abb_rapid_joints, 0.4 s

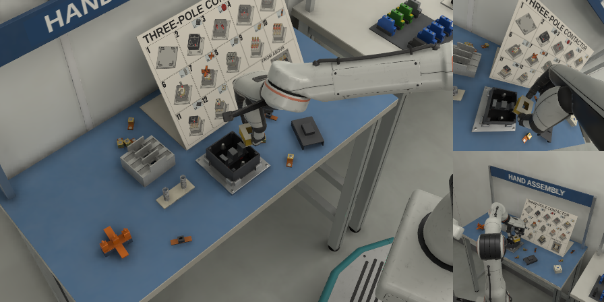R joints -18 -3 111 -58 71 58, 566 51 112, -2 -2 -100, 71 -70 0, 24, tips 21 35 177, 22 98 178, 9 63 94, -14 59 84, -31 58 76. Torso joints 337. Base. Camera 230 835 1115, 28 -55 -79, -89 -45 0
MoveAbsJ [-18.3,-3.3,111.1,-58.2,71.3,58.5], vmax, fine, tool0;
g_MoveTo 24.5;
Set_thumb [21.4,35.0,176.6];
Set_index [21.8,98.4,178.2];
Set_middle [9.2,63.1,94.4];
Set_ring [-14.5,59.0,83.9];
Set_little [-30.5,57.5,76.1];
Set_torso [336.6];
Set_base [0.0,0.0,0.0];

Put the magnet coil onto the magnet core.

MoveAbsJ [-16.3,-3.8,113.2,-45.7,52.0,42.2], vmax, fine, tool0;
g_MoveTo 9.5;
Set_thumb [22.3,40.2,176.1];
Set_index [21.6,94.1,177.6];
Set_middle [9.2,63.2,94.3];
Set_ring [-14.8,59.4,83.5];
Set_little [-29.8,57.4,76.1];
Set_base [0.0,-0.1,0.0];
